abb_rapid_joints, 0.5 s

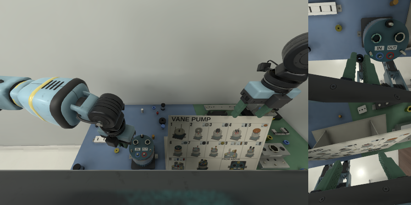R joints 131 70 -111 125 106 -93 53, 333 -325 320, -1 0 -100, 1 -100 0, 76. L joints 103 37 -104 134 -94 79 -98, 282 123 189, 0 0 -100, -26 -97 0, 14. Torso joints 516. Base. Head 0 46. Camera 94 0 622, 70 0 -72, 0 -100 0
T_ROB_R: MoveAbsJ [131.2,69.9,-110.8,125.2,105.6,-92.6,53.2], vmax, fine, tool0;
T_ROB_R: g_MoveTo 76.0;
T_ROB_L: MoveAbsJ [102.7,36.6,-103.6,133.7,-94.3,79.4,-98.1], vmax, fine, tool0;
T_ROB_L: g_MoveTo 14.3;
Set_torso [516.1];
Set_base [0.0,0.0,0.0];
Set_head [0.0,45.9];

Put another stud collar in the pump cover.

T_ROB_R: MoveAbsJ [131.3,69.8,-110.8,125.2,105.7,-92.5,53.4], vmax, fine, tool0;
T_ROB_L: MoveAbsJ [102.1,17.2,-101.2,123.5,-91.9,78.9,-97.0], vmax, fine, tool0;
T_ROB_L: g_MoveTo 0.3;
Set_base [-0.1,-0.2,0.0];
